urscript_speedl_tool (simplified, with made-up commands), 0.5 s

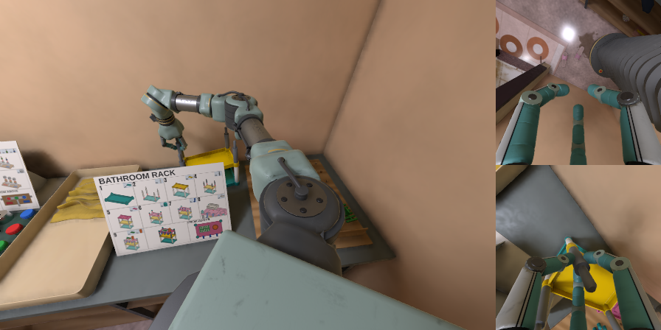R -301 457 616, -5 96 26, 88 -8 47, 16, tips 0 -14 145, 15 9 145, -14 8 145. L -379 318 -274, 0 100 0, 39 0 92, 34, tips 0 25 146, 21 -12 147, -21 -13 147. Base. Head -67 43. Camera 679, 0 68 73, 100 0 0

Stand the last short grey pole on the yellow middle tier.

right: speedl(in_tool([-0.008, 0.003, 0.034, 0.00, 0.00, 0.00]), a=5)
right: rq_move(254)
right: set_thumb([0.000, -0.001, 0.003])
right: set_index([0.000, 0.000, 0.000])
right: set_middle([0.000, 0.000, 0.000])
left: speedl(in_tool([-0.001, -0.003, 0.001, 0.00, 0.00, 0.00]), a=5)
left: rq_move(194)
left: set_thumb([0.000, 0.000, 0.000])
left: set_index([0.000, 0.000, 0.000])
left: set_middle([0.000, 0.000, 0.000])
set_base([0.000, 0.000, 0.000])
set_head([0.00, 0.00])
